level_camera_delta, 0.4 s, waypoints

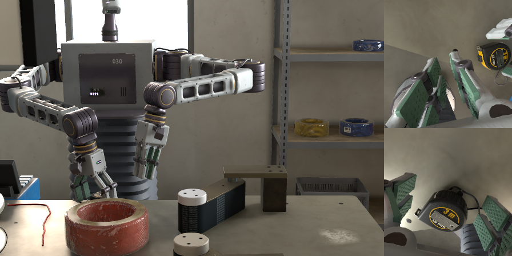R -278 547 1542, 14 99 8, -82 7 57, 96. L -145 486 1608, -21 97 -15, -77 -26 -59, 18. Camera 576, 0 22 98, 100 1 0

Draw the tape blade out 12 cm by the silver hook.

R497494509518547484500 L468517484
